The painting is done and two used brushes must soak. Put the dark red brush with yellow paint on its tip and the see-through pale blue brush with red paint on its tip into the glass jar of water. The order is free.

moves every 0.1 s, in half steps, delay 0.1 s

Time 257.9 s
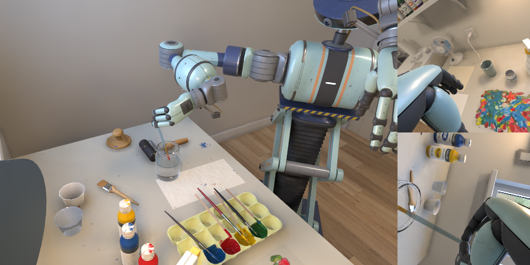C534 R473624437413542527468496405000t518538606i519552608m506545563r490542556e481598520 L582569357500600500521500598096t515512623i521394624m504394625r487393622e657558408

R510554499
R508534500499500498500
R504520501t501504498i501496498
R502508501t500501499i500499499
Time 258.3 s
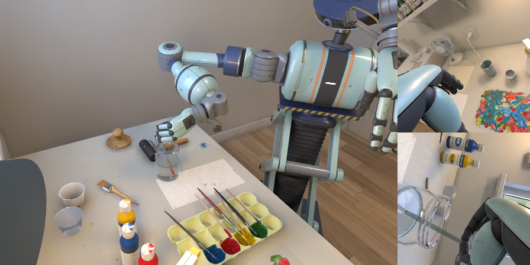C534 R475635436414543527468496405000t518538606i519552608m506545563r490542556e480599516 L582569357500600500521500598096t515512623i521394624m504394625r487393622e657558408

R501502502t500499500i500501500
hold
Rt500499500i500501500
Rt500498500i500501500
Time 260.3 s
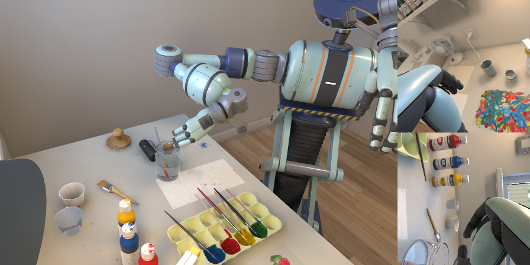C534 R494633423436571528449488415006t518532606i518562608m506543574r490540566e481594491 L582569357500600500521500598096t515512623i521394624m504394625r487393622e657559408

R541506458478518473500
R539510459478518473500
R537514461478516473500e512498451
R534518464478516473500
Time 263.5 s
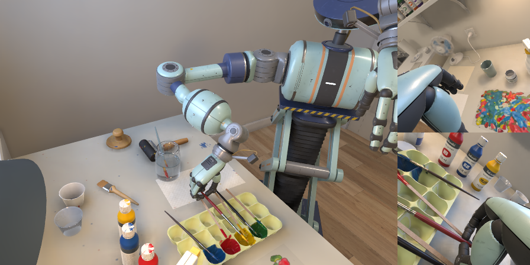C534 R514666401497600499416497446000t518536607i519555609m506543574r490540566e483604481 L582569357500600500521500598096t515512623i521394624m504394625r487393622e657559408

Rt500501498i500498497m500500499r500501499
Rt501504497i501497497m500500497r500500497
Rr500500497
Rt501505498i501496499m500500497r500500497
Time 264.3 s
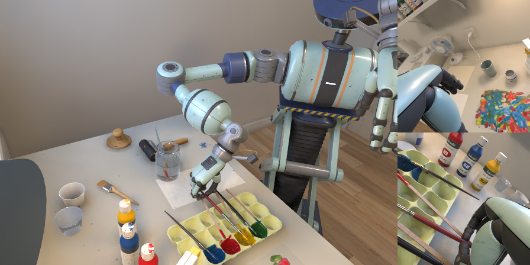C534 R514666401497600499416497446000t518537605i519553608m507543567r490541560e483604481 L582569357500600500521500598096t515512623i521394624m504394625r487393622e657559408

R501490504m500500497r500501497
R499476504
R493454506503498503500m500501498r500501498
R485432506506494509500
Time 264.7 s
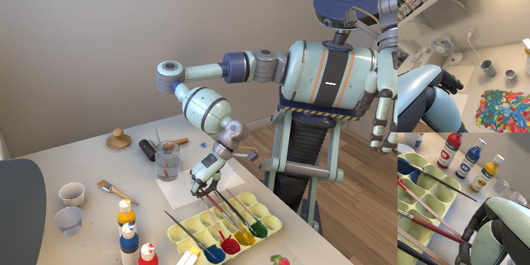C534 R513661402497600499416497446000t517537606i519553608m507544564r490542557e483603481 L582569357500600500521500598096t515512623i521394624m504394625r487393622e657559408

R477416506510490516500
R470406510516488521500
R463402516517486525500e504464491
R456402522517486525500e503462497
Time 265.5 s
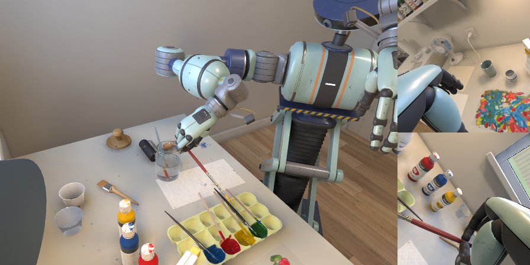C534 R495623410463591518431486429000t517537606i519553608m507544564r490542556e481591488 L582569357500600500521500598096t515512623i521394624m504394625r487393622e656559408

R443426544520484528500
R444430546520484530500
R444438548520484530500
R447444549520484528500
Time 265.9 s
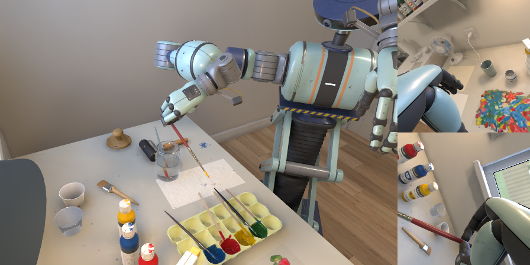C534 R482608420443578525443484420000t517537606i519553608m507544564r490542556e480590498 L582569357500600500521500598096t515512623i521394624m504394625r487393622e656559408

R451452548520484528500
R454458545520484530500
R459466542520484530500
R465472538520484528500
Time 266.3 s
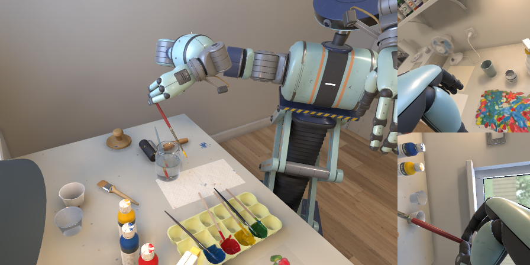C534 R471599429425561527456485412000t517537606i519553608m507544564r490542556e480592509 L582569357500600500521500598096t515512623i521394624m504394625r487393622e656559408

R472478534519484526500
R480486528517486525500
R487492520514488521500
R493496514510490516500
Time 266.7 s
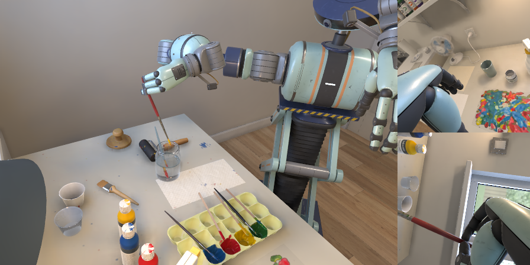C534 R466595434414545526466489406000t517537606i519553608m507544564r490542556e480595516 L582569357500600500521500598096t515512623i521394624m504394625r487393622e656559408

R496498509507494511500
hold
hold
hold
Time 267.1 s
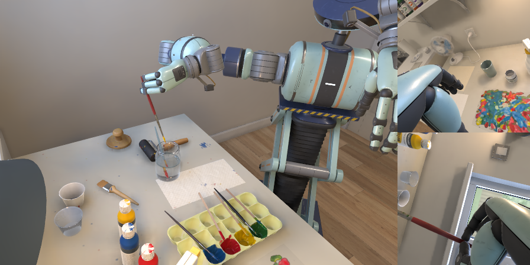C534 R465594435411538524471491405000t517537606i519553608m507544564r490542556e481597520 L582569357500600500521500598096t515512623i521394624m504394625r487393622e656559408

R504518501
R506542500
R510566499
R514580498
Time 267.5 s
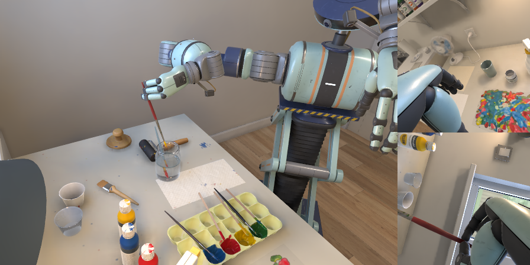C534 R466603435411538524470491405000t517537606i519553608m507544564r490542556e481598521 L582569357500600500521500598096t515512623i521394624m504394625r487393622e656559408

R516588498
R516586498
R515572500
R513554501
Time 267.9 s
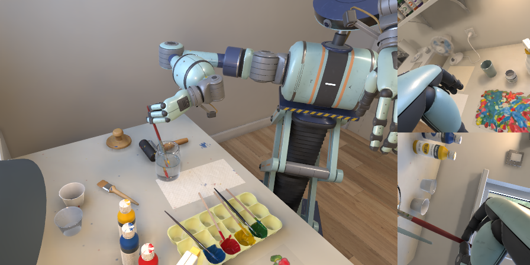C534 R469620434410537524471491405000t517537606i519553608m507544564r490542556e481599519 L582569357500600500521500598096t515512623i521394624m504394625r487393622e656559408

R509536502
R504522501t501504499i501496498m500501499r500501500
R502508501t500501499i500499499m500500499r500501500
Rt500499500i500501500m500499500r500499500
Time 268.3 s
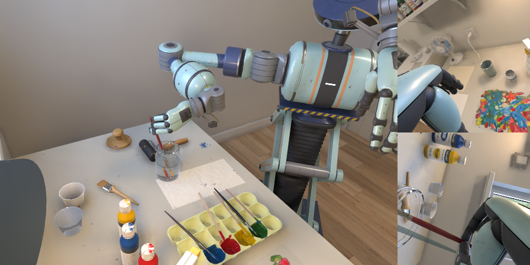C534 R471626433410538524471491405000t517537606i519553608m507545563r490543556e480599518 L582569357500600500521500598096t515512623i521394624m504394625r487393622e656559408

Rm500499501r500499500
Rt500499500i500501500
Rt500499500
Rt500496501i499503500
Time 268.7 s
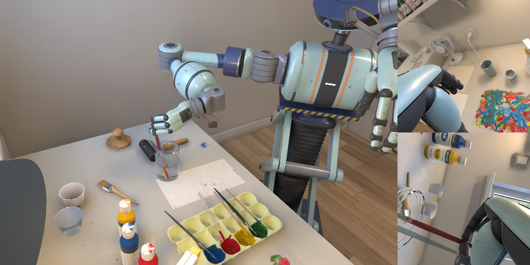C534 R471626433411538524471491405000t517535606i519555608m507544564r490542556e480599518 L582569357500600500521500598096t515512623i521394624m504394625r487393622e656559408

Rt500495500i499507499m500500503r500499503
Rm500500506r500499505
Rt500499500m500500506r500498506
Rt500501500m500500506r500499506
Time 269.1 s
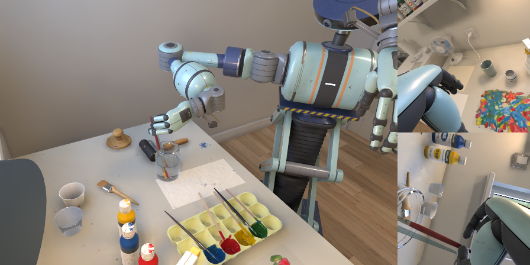C534 R471626433411538524471491405007t517531606i518562607m507544569r490541561e480599518 L582569357500600500521500598096t515512623i521394624m504394625r487393622e656559408

Rm500500505
Rm500500502r500500503
Rm500500502
hold
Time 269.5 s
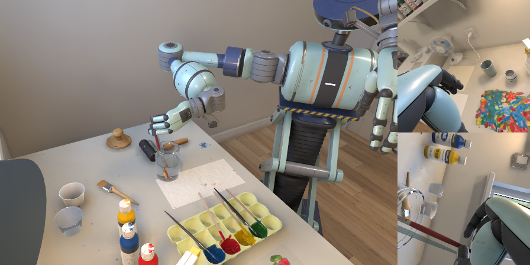C534 R471626433411538524471491405006t517532606i518562607m507543573r490540566e480599518 L582569357500600500521500598096t515512623i521394624m504394625r487393622e656559408

R502498501t500498500i499502500
R515492496t500494500i499506500
R534484487499500498500t500491501i499509500e493486440
R549468475500500492500t499490501i499510500e494476421 Le491504498
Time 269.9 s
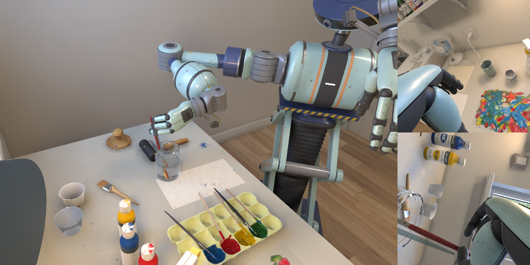C534 R474624432411538524471491405014t517526606i517568607m507543574r490540566e480598514 L581569357500600500521500598096t515512623i521394624m504394625r487393622e657559408

R559452466498500484500t499489501i499510500
R558440460495500481500t498489505i498510505
R550436460494500479500t499489510i499510510
R540440463497500480500t499489513i499511514
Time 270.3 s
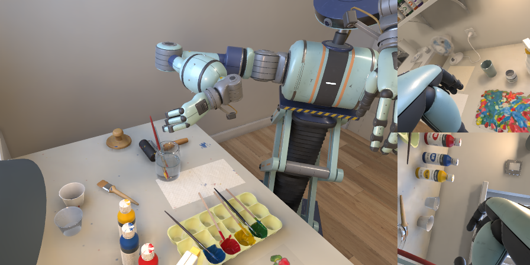C534 R486614424417550523470492405035t515512612i515582613m507543574r490540566e480592500 L582569357500600500521500598096t515512623i521394624m504394625r487393622e657558408

R531446469497500482500t500492511i500507511
R521458476496500486500t500496506
R514470484498500492500
R507484494499500496500
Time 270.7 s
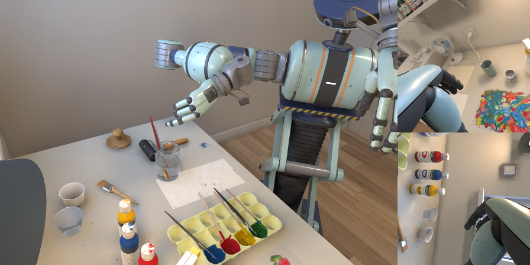C534 R491605418422559522469494405047t515505623i515589624m507543574r490540566e481587492 L582569357500600500521500598096t515512623i521394624m504394625r487393622e657558408

hold
hold
hold
hold
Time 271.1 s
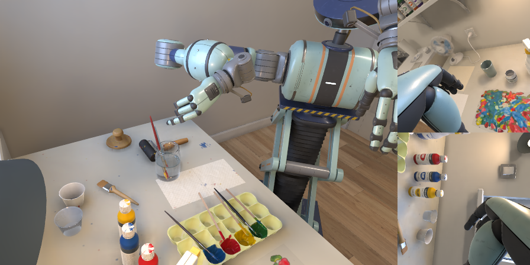C534 R491604418422559522469494405046t515505623i515589624m507543574r490540566e481587492 L582569357500600500521500598096t515512623i521394624m504394625r487393622e657558408

hold
R501500502
hold
hold
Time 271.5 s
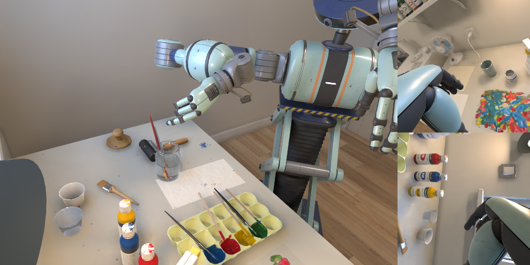C534 R491605417422559522469494405047t515505623i515589624m507543574r490540566e481587492 L582569357500600500521500598096t515512623i521394624m504394625r487393622e657558408

hold
hold
hold
hold
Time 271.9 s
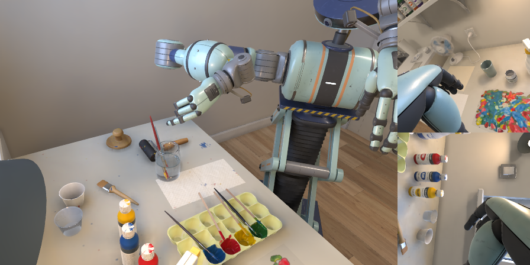C534 R491605417422559522469494405047t515505623i515589624m507543574r490540566e481587492 L582569357500600500521500598096t515512623i521394624m504394625r487393622e657558408

hold
hold
hold
hold
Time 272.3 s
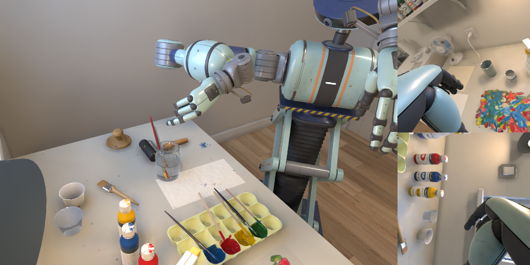C534 R491605417422559522469494405047t515505623i515589624m507543574r490540566e481587492 L582569357500600500521500598096t515512623i521394624m504394625r487393622e657558408

hold
hold
hold
hold
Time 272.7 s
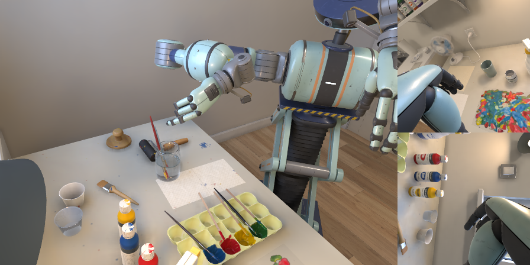C534 R491605417422559522469494405047t515505623i515589624m507543574r490540566e481587492 L582569357500600500521500598096t515512623i521394624m504394625r487393622e657558408

hold
hold
hold
hold
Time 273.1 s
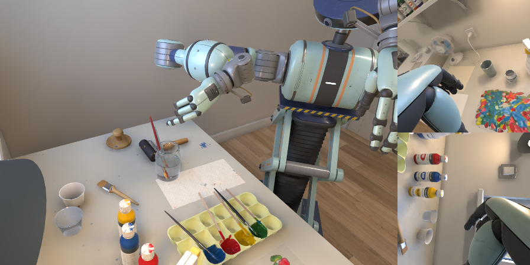C534 R491605417422559522469494405047t515505623i515589624m507543574r490540566e481587492 L582569357500600500521500598096t515512623i521394624m504394625r487393622e657558408

done
